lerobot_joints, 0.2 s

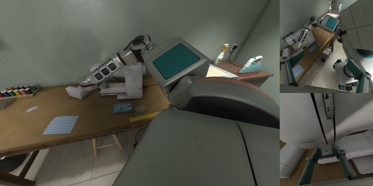R joints 124 35 -134 90 -155 93 92, 764 -471 106, 49 -66 -57, -80 -59 0, 50. L joints 116 25 -31 107 -92 112 -46, 351 42 548, -10 -78 -62, -92 32 -24, 144. Torso joints 176. Camera 168 -74 520, 42 -68 -61, -85 -53 0
{"right_j1.pos": 124.1, "right_j2.pos": 34.9, "right_j3.pos": -133.9, "right_j4.pos": 89.8, "right_j5.pos": -155.2, "right_j6.pos": 93.1, "right_j7.pos": 91.5, "right_grip.pos": 34, "left_j1.pos": 116.2, "left_j2.pos": 24.9, "left_j3.pos": -30.8, "left_j4.pos": 106.9, "left_j5.pos": -91.9, "left_j6.pos": 112.0, "left_j7.pos": -46.3, "left_grip.pos": 100, "t1.pos": 175.8}

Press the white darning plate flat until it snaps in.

{"right_j1.pos": 124.5, "right_j2.pos": 34.9, "right_j3.pos": -133.8, "right_j4.pos": 89.9, "right_j5.pos": -155.0, "right_j6.pos": 93.3, "right_j7.pos": 91.1, "right_grip.pos": 39, "left_j1.pos": 116.2, "left_j2.pos": 24.9, "left_j3.pos": -30.8, "left_j4.pos": 106.9, "left_j5.pos": -91.9, "left_j6.pos": 112.0, "left_j7.pos": -46.3, "left_grip.pos": 100, "t1.pos": 175.9}
